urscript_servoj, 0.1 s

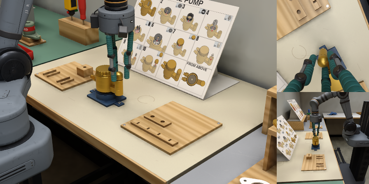R joints -51 62 13 107 -20 71 -133, 471 62 103, 1 0 -100, -98 -22 -1, 31. Torso joints 632. Camera -300 -847 633, 61 65 -44, 73 -69 -1
servoj([-0.8956, 1.0876, 0.2188, 1.8629, -0.3429, 1.2398, -2.3260])
rq_move(193)
set_torso([0.632])

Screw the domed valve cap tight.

servoj([-0.8974, 1.0885, 0.2187, 1.8627, -0.3433, 1.2399, -2.3173])
rq_move(219)
